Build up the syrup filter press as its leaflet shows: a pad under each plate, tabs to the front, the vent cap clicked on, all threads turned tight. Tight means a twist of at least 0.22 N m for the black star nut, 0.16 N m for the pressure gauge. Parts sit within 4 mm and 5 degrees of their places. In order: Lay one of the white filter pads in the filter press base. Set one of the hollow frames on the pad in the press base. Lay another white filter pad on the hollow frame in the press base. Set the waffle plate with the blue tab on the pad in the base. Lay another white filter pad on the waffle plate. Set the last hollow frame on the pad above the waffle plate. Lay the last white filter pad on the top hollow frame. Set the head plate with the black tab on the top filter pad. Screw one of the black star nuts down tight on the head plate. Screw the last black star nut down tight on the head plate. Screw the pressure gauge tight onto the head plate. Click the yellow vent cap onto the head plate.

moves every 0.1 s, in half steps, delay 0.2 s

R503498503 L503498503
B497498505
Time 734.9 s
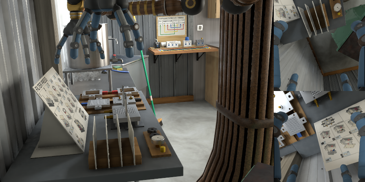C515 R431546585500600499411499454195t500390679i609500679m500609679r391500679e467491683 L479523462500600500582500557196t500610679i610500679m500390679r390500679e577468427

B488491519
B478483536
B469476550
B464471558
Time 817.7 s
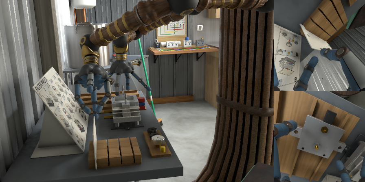C515 R476600630500600500474500403149t500415679i646500658m500585679r354500658e495525733 L457581500508579439599500513014t500516679i646500658m500483679r356500660e541487504

L503530497
L503528497
L504526499
L504522499500498500500
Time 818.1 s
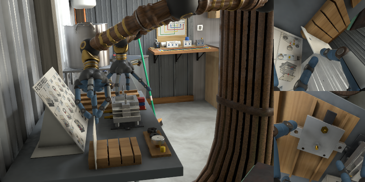C515 R476600630500600500474500403149t500415679i646500658m500585679r354500658e495525733 L457586500508579439599500513014t500516679i646500658m500483679r356500660e541491505

L504510499
hold
L503498500t500496500m500504500r498500498
Lt500494500m500506500e496498510
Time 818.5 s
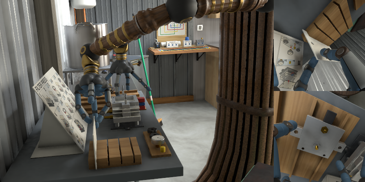C515 R476600630500600500474500403149t500415679i646500658m500585679r354500658e495525733 L457591500509579439599499514014t500516679i646500658m500483679r356500660e540494506

Lm500506499
Lt500494499m500507499
Lt500494499m500506499
L503496500t500497500m500503500
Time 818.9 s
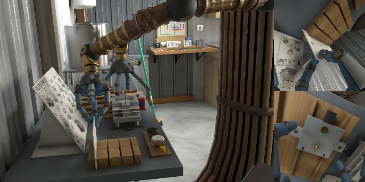C515 R476600630500600500474500403149t500415679i646500658m500585679r354500658e495525733 L457591500509579439599500514003t500511679i646500658m500488679r357500660e540493506

L504492499t500493495i497500502m500511493r498500498
L504474499t500486490i493500506m500522484r502500501
L503454500t500480486i492500506m500529478r506500505
L503448500t500481487i492500506r507500506
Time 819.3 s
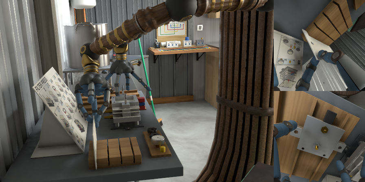C515 R476600630500600500474500403149t500415679i646500658m500585679r354500658e495525733 L457589500509579439599500514000t500509679i644500659m500490679r358500661e540493506

L504456499i492500506r506500504
L504472499i492500505m499527480r505500504
Li492500505r505500503
Li492500505r506500504
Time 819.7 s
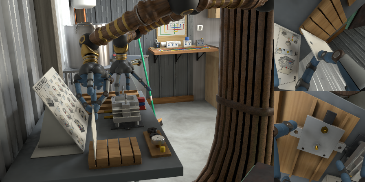C515 R476600630500600500474500403149t500415679i646500658m500585679r354500658e495525733 L457579500508579439599500514000t500508678i635500666m501491678r367500668e541487504

Li492500505
L504496499501500501500i492500504r505500503
Re496502496 L510474501506498500500i491500504e504484496
L518450504514494500500i492500504e510472484
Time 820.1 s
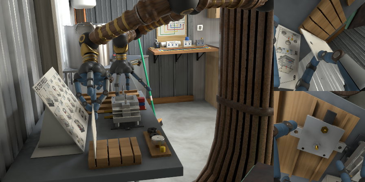C515 R476600630500600500474500403149t500415679i646500658m500585679r354500658e495525733 L457579500509579439599500514000t500508678i625500672m500491678r373500672e541487504

L534432508528488500500e528468460
L550426509544480498500r502500501e542472443
L557430511551476497500e547484440
L557440513554474494500e547500446
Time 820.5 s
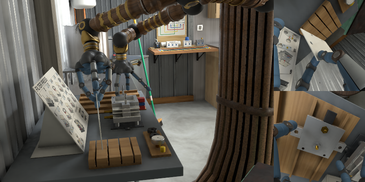C515 R476600630500600500474500403149t500415679i646500658m500585679r354500658e495525733 L462568502512587453598497520000t500508678i616500676m500491678r376500674e546481498

L554450516554472494500e546512450
L551456519552470492500r502500501
L548466522552470489500
L547472523551468488500
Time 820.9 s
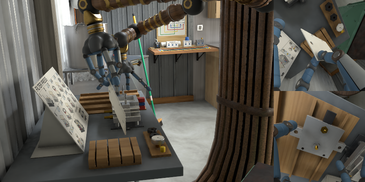C515 R476600630500600500474500403149t500415679i646500658m500585679r354500658e495525733 L474556507521598493592483535000t500508678i616500677m500491678r377500674e558478484

L543480525549466487500
L539486526548466485500e528554477
L534494528548466482500e529558481
L531500531546464481500
